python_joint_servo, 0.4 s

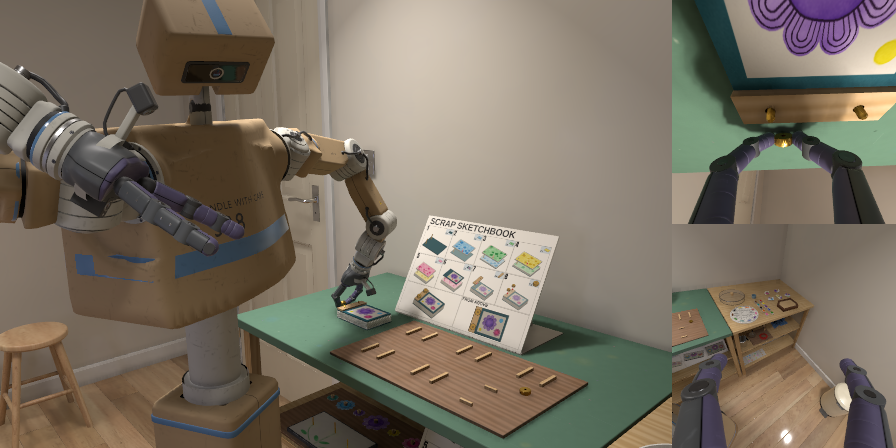R joints 74 124 -38 139 -44 22 -161, 318 -411 481, 80 28 -53, 40 -91 14, 126, tips 0 -74 146, 0 74 147. L joints 49 85 -114 82 -54 -11 154, -11 673 18, -48 26 -84, -47 -88 0, 18, tips 0 17 146, 0 -17 147. Torso joints 583. Base. Camera 629 -859 597, -39 90 -20, 92 39 -3
right.servo_j([1.295, 2.171, -0.671, 2.428, -0.772, 0.384, -2.818])
right.gripper.move(0.126)
right.move_thumb(0.000, -0.074, 0.146)
right.move_index(0.000, 0.074, 0.147)
left.servo_j([0.861, 1.489, -1.988, 1.438, -0.949, -0.199, 2.686])
left.gripper.move(0.018)
left.move_thumb(0.000, 0.017, 0.146)
left.move_index(0.000, -0.017, 0.147)
torso.move(0.583)
base.move(0.000, 0.000, 0.000)

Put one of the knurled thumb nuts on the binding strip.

left.gripper.move(0.025)
left.move_thumb(0.000, 0.021, 0.146)
left.move_index(0.000, -0.022, 0.147)
